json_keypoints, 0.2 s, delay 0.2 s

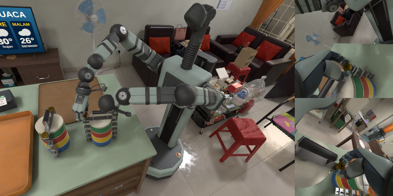R 602 -159 214, -2 0 -100, 81 58 -2, 22, tips 12 21 105, 20 56 106, 5 56 106, -9 35 47. L 479 -83 214, 0 0 -100, 70 71 0, 21, tips 13 -23 104, 20 -57 106, 5 -56 105, -8 -35 49. Base. Camera 775 330 810, -59 -45 -67, -71 69 15
{"right": {"points": [604.8, -158.7, 333.5, 585.1, -171.4, 213.9, 619.6, -146.8, 213.1], "thumb": [11.8, 21.4, 104.8], "index": [20.1, 56.4, 105.8], "middle": [5.3, 56.3, 105.8], "ring": [-8.8, 35.5, 47.2]}, "left": {"points": [479.4, -82.9, 333.5, 493.4, -68.1, 213.5, 464.4, -97.6, 213.6], "thumb": [12.9, -22.6, 104.3], "index": [20.3, -57.5, 105.8], "middle": [5.1, -55.8, 105.3], "ring": [-8.4, -34.9, 48.8]}, "base": [0.0, 0.0, 0.000]}

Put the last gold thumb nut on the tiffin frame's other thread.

{"right": {"points": [606.8, -158.4, 333.9, 600.0, -184.3, 214.0, 608.6, -132.8, 213.8], "thumb": [12.0, 16.8, 104.9], "index": [20.0, 61.4, 105.8], "middle": [5.3, 61.4, 105.8], "ring": [-8.8, 34.5, 51.8]}, "left": {"points": [476.8, -82.3, 334.0, 476.7, -57.0, 214.1, 477.0, -107.0, 213.9], "thumb": [13.8, -18.4, 104.3], "index": [20.3, -61.6, 105.8], "middle": [5.1, -60.3, 105.4], "ring": [-8.4, -35.6, 48.1]}}
